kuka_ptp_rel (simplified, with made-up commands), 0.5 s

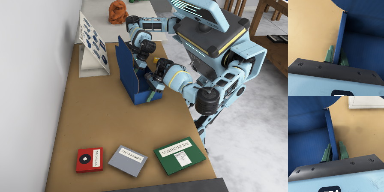R joints 117 46 -89 131 56 -96 88, 480 -194 25, 46 -13 -88, -10 -99 10, 22. L joints 117 23 -89 117 55 -94 83, 506 53 26, 48 3 -87, -13 -99 -10, 16. Torso joints 306. Base. Camera 992 829 841, -39 -65 -66, -87 49 3

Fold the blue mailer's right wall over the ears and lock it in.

R: PTP_REL {A1 1.17, A2 -1.89, A3 1.41, A4 -0.28, A5 2.14, A6 -2.12, A7 0.45}
R: GRIP(24.3)
L: PTP_REL {A1 0.46, A2 1.79, A3 0.75, A4 1.40, A5 0.56, A6 -0.25, A7 -0.49}
L: GRIP(21.3)
